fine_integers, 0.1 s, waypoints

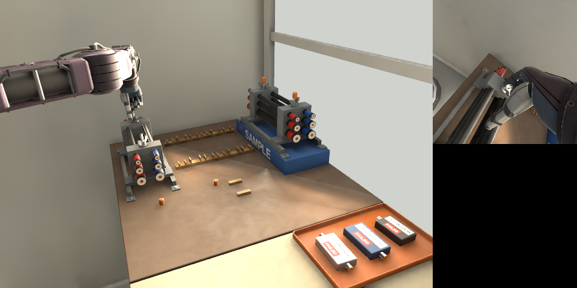R 515 138 157, -10 -28 -96, 33 90 -29, 54, tips 13 -10 103, 16 77 107, 5 36 62, -8 34 55, -18 32 50. Base. Camera 197 -841 529, 49 75 -44, 82 -57 -7
51516,13781,15725,-5292,-30127,4502,5432,1299,-1028,10333,1568,7710,10704,510,3617,6219,-833,3358,5541,-1806,3222,4979,0,0,0

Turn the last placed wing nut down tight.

53191,12934,15694,-5353,-30145,4487,5824,1287,-1054,10392,1394,8561,10409,509,3619,6230,-835,3358,5591,-1760,3230,4903,22,-18,-5
